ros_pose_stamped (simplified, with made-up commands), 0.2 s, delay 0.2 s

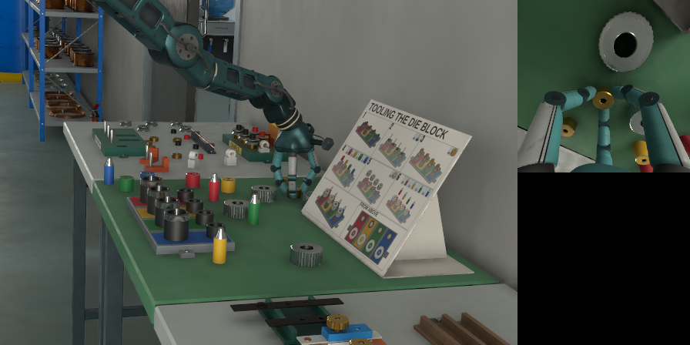R 647 182 820, 7 1 -100, -99 -7 -7, 27, tips 0 -22 152, 19 11 152, -19 11 152. Base. Camera -43 -1561 1296, 32 92 -23, 95 -31 6
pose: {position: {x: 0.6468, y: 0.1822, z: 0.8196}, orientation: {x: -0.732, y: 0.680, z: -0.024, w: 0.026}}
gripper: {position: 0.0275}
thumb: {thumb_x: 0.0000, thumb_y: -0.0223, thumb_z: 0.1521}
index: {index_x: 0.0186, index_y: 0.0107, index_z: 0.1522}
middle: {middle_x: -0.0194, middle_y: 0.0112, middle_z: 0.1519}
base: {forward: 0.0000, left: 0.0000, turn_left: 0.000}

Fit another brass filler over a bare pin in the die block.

pose: {position: {x: 0.6462, y: 0.1818, z: 0.8323}, orientation: {x: -0.731, y: 0.682, z: -0.025, w: 0.026}}
gripper: {position: 0.0130}
thumb: {thumb_x: 0.0000, thumb_y: -0.0129, thumb_z: 0.1480}
index: {index_x: 0.0061, index_y: 0.0030, index_z: 0.1465}
middle: {middle_x: -0.0086, middle_y: 0.0053, middle_z: 0.1475}
